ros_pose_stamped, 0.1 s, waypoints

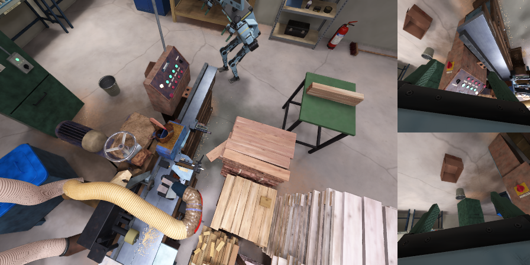R 462 -199 348, 61 -1 -79, 0 100 -1, 110. L 431 339 350, 61 0 -79, 0 100 0, 110. Base. Camera 1304 1863 1614, -13 -39 -91, -93 36 -2
right_pose: {position: {x: 0.4621, y: -0.1995, z: 0.3480}, orientation: {x: -0.002, y: 0.946, z: -0.005, w: 0.324}}
right_gripper: {position: 0.1097}
left_pose: {position: {x: 0.4311, y: 0.3385, z: 0.3497}, orientation: {x: 0.000, y: 0.946, z: 0.000, w: 0.325}}
left_gripper: {position: 0.1100}
base: {forward: 0.0000, left: 0.0000, turn_left: 0.000}

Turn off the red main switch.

right_pose: {position: {x: 0.4625, y: -0.1987, z: 0.3476}, orientation: {x: -0.002, y: 0.948, z: -0.004, w: 0.318}}
left_pose: {position: {x: 0.4313, y: 0.3392, z: 0.3493}, orientation: {x: 0.001, y: 0.948, z: -0.004, w: 0.318}}
base: {forward: 0.0592, left: -0.0168, turn_left: 0.073}
